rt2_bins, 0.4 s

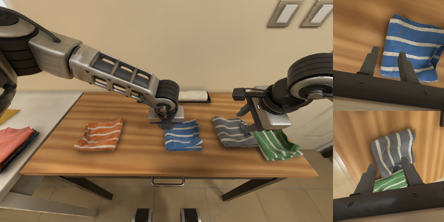R 366 -256 955, 30 -1 -95, 95 0 30, 49. L 411 0 878, 29 0 -96, 0 -100 0, 38. Base. Head 0 46. Camera 121 0 1259, 70 0 -72, 0 -100 0

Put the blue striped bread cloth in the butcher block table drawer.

0 128 128 128 128 128 128 142 128 127 123 128 128 128 166 128 128 128 128 128
